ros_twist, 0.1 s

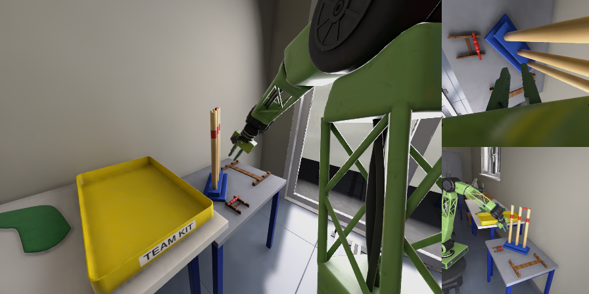R 717 133 235, 26 43 -87, 47 73 50, 22. Base. Head 0 19. Camera 33 194 533, 94 -1 -33, -1 -100 0

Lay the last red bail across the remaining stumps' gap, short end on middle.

twist: {linear: {x: -0.082, y: -0.028, z: -0.205}, angular: {x: -0.05, y: -0.03, z: -0.30}}
gripper: {position: 0.022}
cmd_vel: {linear: {x: 0.000, y: 0.000}, angular: {z: 0.00}}
head: {pan: 0.00, tilt: 0.00}
